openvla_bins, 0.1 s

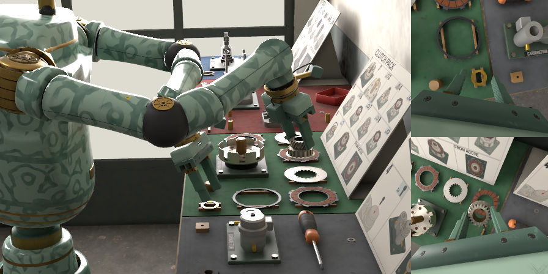R 208 6 1508, 35 79 50, 57 25 -79, 47. L 11 118 1516, 41 90 16, -36 32 -88, 56. Base. Camera 1499, -3 -95 -33

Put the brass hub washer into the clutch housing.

128 128 128 128 128 128 69 128 133 129 128 128 128 131 128 128 128
